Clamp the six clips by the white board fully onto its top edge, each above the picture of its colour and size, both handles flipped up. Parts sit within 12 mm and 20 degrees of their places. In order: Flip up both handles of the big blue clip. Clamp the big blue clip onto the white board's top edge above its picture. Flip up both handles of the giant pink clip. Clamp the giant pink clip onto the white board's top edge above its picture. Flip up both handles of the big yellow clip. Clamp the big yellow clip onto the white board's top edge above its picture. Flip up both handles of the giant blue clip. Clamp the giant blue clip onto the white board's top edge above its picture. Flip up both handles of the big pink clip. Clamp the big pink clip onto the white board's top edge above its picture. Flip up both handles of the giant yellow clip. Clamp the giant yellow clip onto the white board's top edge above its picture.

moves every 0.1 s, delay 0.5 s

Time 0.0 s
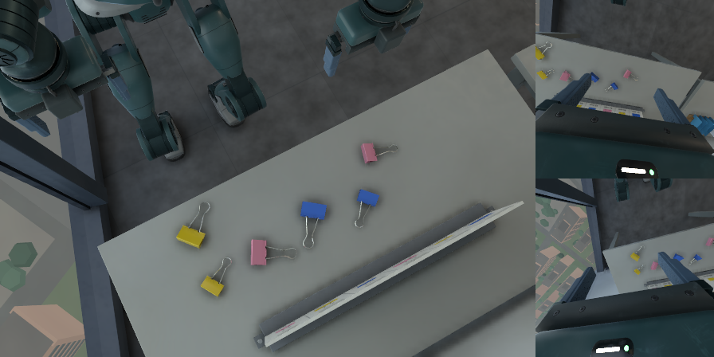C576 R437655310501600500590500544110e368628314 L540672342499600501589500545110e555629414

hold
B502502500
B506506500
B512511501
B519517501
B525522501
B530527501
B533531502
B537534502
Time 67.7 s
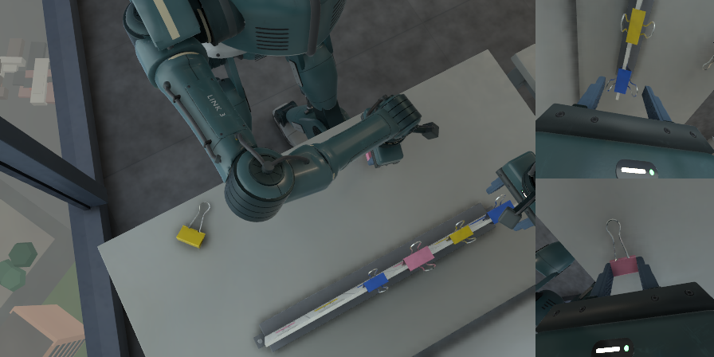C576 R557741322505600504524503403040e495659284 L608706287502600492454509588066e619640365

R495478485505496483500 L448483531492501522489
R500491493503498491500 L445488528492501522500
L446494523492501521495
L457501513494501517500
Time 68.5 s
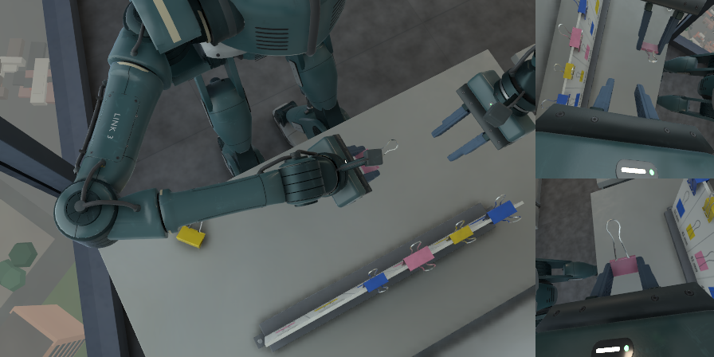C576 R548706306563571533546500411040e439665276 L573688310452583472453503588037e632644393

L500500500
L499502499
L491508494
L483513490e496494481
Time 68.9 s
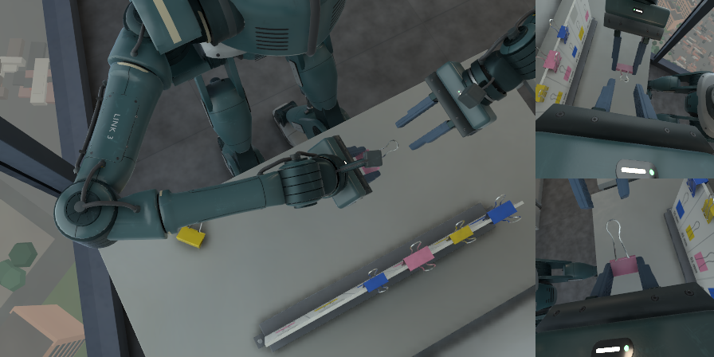C576 R548706305563571533546500411040e439665276 L560689314438571467454500589034e634649395

L483512491
L489507494
L496503498
hold
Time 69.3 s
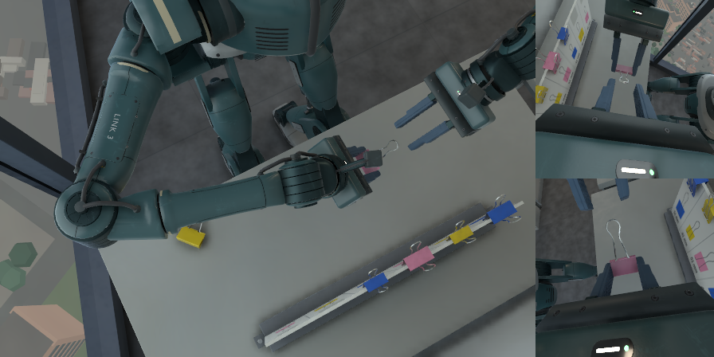C576 R548706306563571533546500411040e440665276 L560689314438571467453500588034e634649395

hold
L500500500500500500483
hold
hold
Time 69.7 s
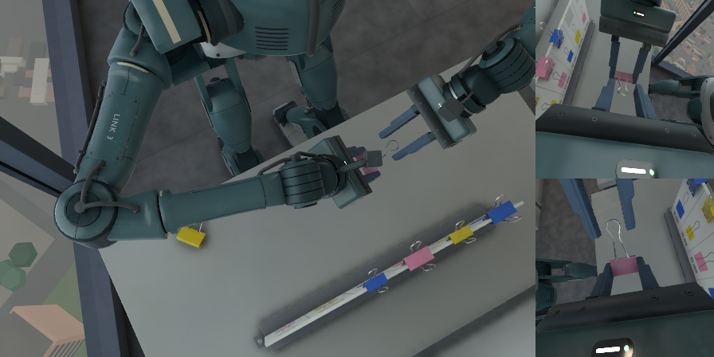C576 R548706306563571533546500411040e440665276 L554694310437571467453500588034e632647388

hold
L498499499
L494496498
R500500500 L488493494
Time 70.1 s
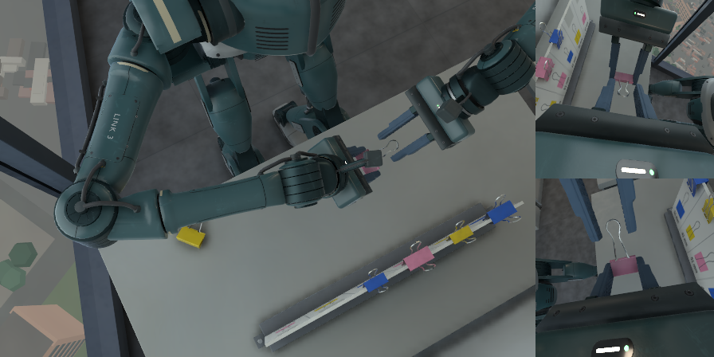C576 R548706306563571533547500411040e440665276 L554694310437571467453500588030e632647388

L480492490
L476495488
L476501488
L483504491
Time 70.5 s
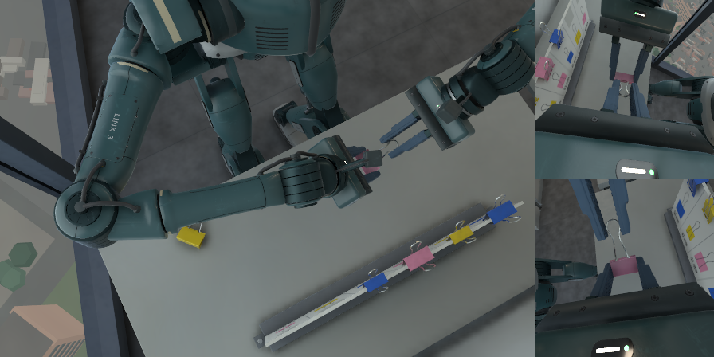C576 R548706306563571533547500412040e439665276 L554694310437571467453500588019e632647388

L491504496
hold
hold
L500501501500500500520
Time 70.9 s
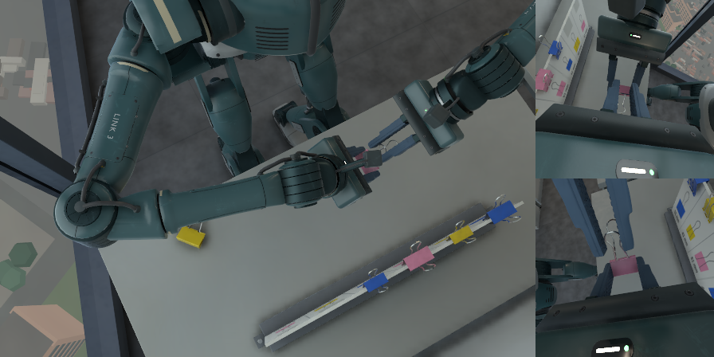C576 R548706306562571533547500412040e439665276 L547691306438571467453500588019e629644381

hold
hold
hold
L501498500499501500500
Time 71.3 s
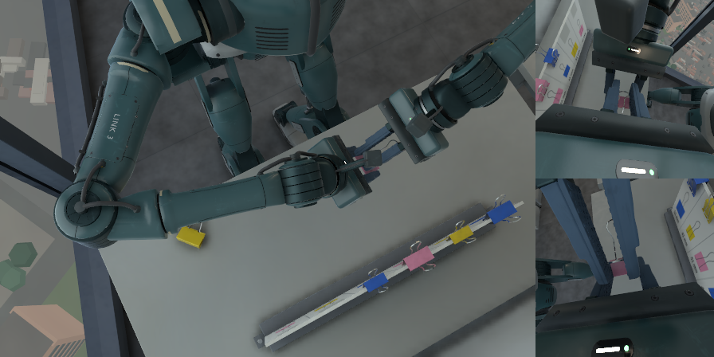C576 R548706306563571533547500412040e440665276 L542692304438571467453500588018e627642376

L508495504495506498500
L515492508489513494500
L516493508479525488500e509510515
L512496506469536483500e507513510
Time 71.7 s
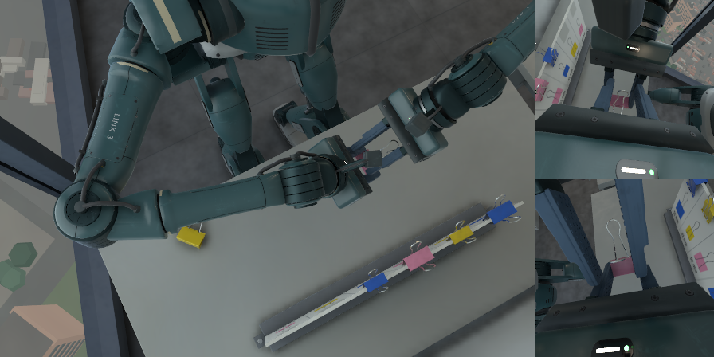C576 R548706305563571533546500411040e439665276 L542692304438571467453500588038e627642376

L507499504463542480500
L505501503462543480500
L504502502464541481500
L504505502466539482500e504515502
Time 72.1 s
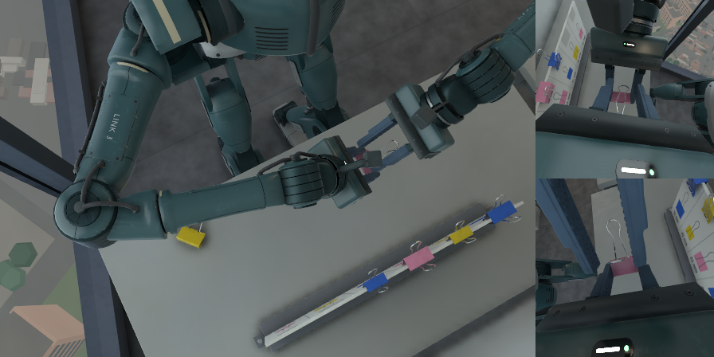C576 R548706305563571533546500411040e439665276 L545690306437570467461509592038e629645380

L507510504474530486500e504512506
L509514505482520491500
L507517504491510495500
L503519500
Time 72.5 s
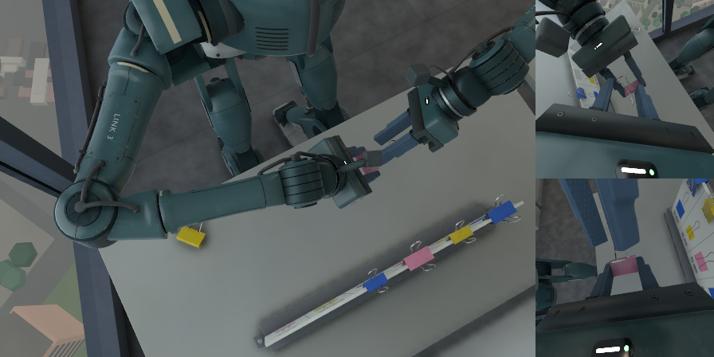C576 R548706306563571533546500411040e439665276 L549689308437571467520556581038e632651383

L495520497
L489519494500500500500
L485519493
L485519492
